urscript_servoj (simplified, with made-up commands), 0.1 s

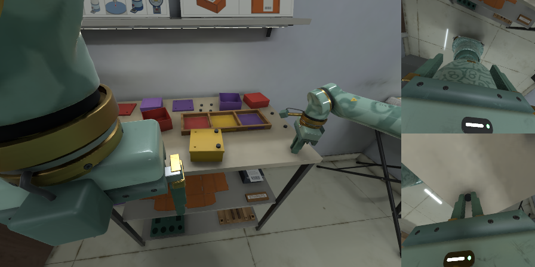R joints 95 74 -85 94 -126 106 -73, 492 -461 12, 0 0 -100, 86 -51 0, 15. L joints 148 23 -89 127 164 -97 130, 281 50 227, 0 0 -100, 0 -100 0, 110. Torso joints 233. Base. Head -13 40. Camera 195 -19 416, 74 -17 -65, -22 -98 0
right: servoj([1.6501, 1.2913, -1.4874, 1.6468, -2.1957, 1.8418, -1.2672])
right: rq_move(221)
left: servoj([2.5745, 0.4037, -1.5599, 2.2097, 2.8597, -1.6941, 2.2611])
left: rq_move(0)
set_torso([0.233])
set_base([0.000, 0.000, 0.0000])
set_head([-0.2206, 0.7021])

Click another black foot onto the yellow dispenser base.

right: servoj([1.6542, 1.2912, -1.4858, 1.6487, -2.1968, 1.8476, -1.2682])
right: rq_move(239)
